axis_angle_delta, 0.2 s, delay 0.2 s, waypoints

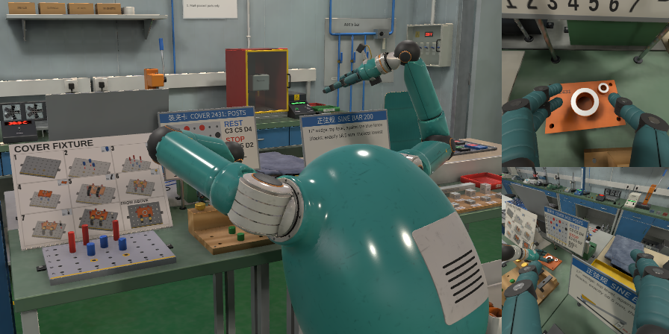R 405 -424 403, 88 21 -42, 28 -96 11, 126, tips 0 -75 146, 12 74 147, -12 74 147. L 638 -120 62, 64 -27 -72, -39 -92 0, 68, tips 0 43 146, 12 -42 147, -12 -42 146. Base. Camera -642 956 547, 70 -67 -23, -70 -72 -1

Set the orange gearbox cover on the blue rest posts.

right position: -0.1 0.0 0.0
left position: -0.2 0.2 -1.3; gripper: 5.4; thumb: 0.0 -1.0 -0.1; index: 0.0 0.8 0.0; middle: 0.0 0.8 0.0
base: 0.0 0.0 0.0
